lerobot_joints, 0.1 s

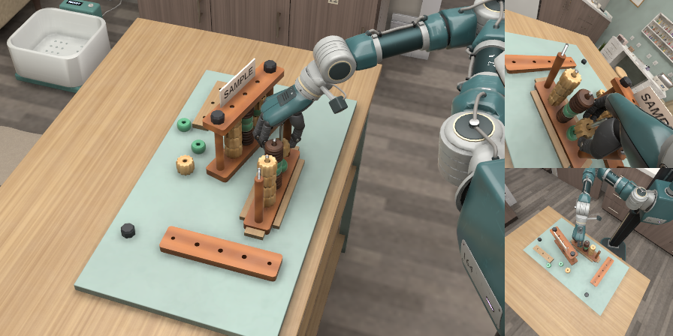R joints 80 126 -90 126 89 -43 1, 301 -461 109, 0 0 -100, 100 0 0, 33, tips 14 21 124, 24 69 125, 6 68 125, -10 43 55, -22 42 51. Torso joints 628. Base. Camera 553 494 1064, -14 -68 -72, -98 20 0
{"j1.pos": 80.3, "j2.pos": 125.7, "j3.pos": -90.0, "j4.pos": 126.1, "j5.pos": 88.9, "j6.pos": -43.1, "j7.pos": 0.9, "grip.pos": 34, "thumb_x.pos": 14.0, "thumb_y.pos": 21.0, "thumb_z.pos": 124.3, "index_x.pos": 24.1, "index_y.pos": 68.8, "index_z.pos": 125.0, "middle_x.pos": 5.8, "middle_y.pos": 68.1, "middle_z.pos": 125.3, "ring_x.pos": -9.8, "ring_y.pos": 43.4, "ring_z.pos": 55.4, "little_x.pos": -22.2, "little_y.pos": 42.2, "little_z.pos": 50.5, "t1.pos": 628.5, "forward.pos": 0.0, "left.pos": 0.0, "turn_left.pos": 0.0}

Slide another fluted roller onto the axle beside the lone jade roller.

{"j1.pos": 80.3, "j2.pos": 125.7, "j3.pos": -90.0, "j4.pos": 126.1, "j5.pos": 88.9, "j6.pos": -43.1, "j7.pos": 0.9, "grip.pos": 20, "thumb_x.pos": 14.0, "thumb_y.pos": 21.9, "thumb_z.pos": 124.3, "index_x.pos": 24.0, "index_y.pos": 68.8, "index_z.pos": 125.0, "middle_x.pos": 5.8, "middle_y.pos": 67.7, "middle_z.pos": 125.3, "ring_x.pos": -9.9, "ring_y.pos": 43.7, "ring_z.pos": 55.3, "little_x.pos": -21.8, "little_y.pos": 42.2, "little_z.pos": 50.5, "t1.pos": 628.5, "forward.pos": -0.1, "left.pos": -0.2, "turn_left.pos": 0.0}
